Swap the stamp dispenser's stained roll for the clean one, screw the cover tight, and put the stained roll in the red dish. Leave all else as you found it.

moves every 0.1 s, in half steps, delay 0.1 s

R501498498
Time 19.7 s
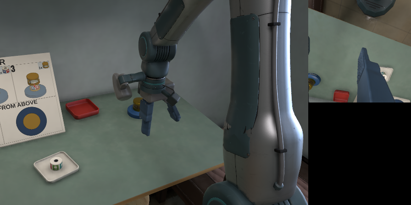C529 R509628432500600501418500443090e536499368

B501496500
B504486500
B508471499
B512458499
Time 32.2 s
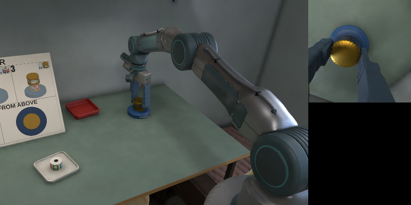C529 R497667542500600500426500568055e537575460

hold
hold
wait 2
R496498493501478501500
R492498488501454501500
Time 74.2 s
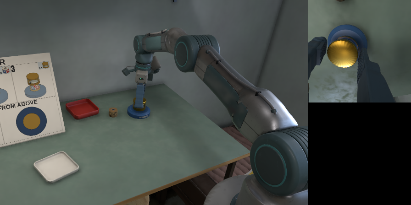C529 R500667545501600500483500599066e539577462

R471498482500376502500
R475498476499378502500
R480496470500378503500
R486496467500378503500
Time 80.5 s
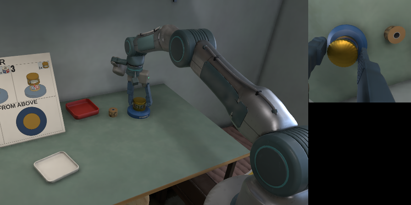C529 R493668537500600500400500498066e535568458

R515496468500378502500
R520496469499378502500
R526496474500378500500
R528496480499382499500
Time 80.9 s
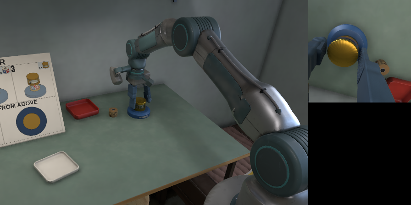C529 R496668531500600500437500422066e537559455

R524496489497406499500
R517498494498436501496
R510498500500468500500
R504496503500488500460
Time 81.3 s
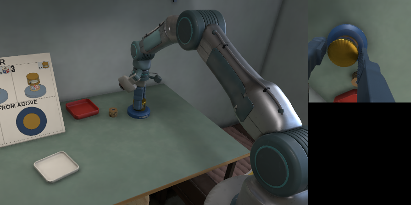C529 R501668530500600500491500400066e539556455

R500498504500498500460
R500500498500502500490
R500500498500502500490
R500500498500500500490
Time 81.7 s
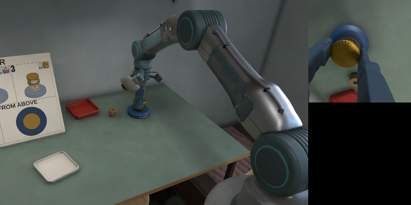C529 R501667530500600500493500400055e539557455

hold
hold
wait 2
R496500498500520500500
R490500499500544500500
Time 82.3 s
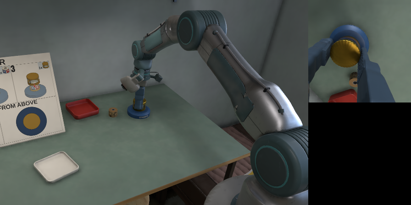C529 R500667531500600500485500401055e538557456

R484500502500576500500
R479500506500598500500
R479500512502610499500
R481500516502614499500
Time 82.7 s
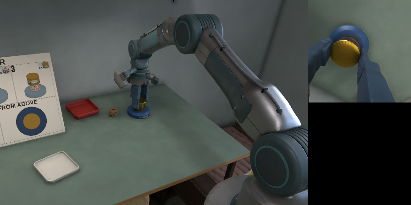C529 R497668532500600499433500425055e537562456

R486500520503614500500
R490500523503614500500
R495500524503614499500
R500500525502614499500
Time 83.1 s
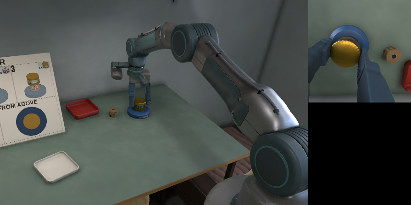C529 R495668538499600499400499506055e536569458

R505502522504612496500
R511502520503612495500
R515502518503614497500
R518504515501614497500
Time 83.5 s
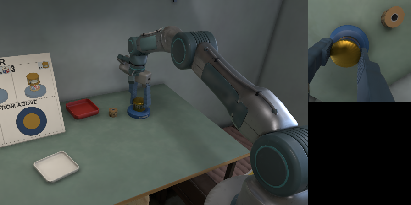C529 R497668542499600500434499575055e537574460

R521506511500614497500
R523506506500608497500
R519506502499586497500
R513506499500562498500
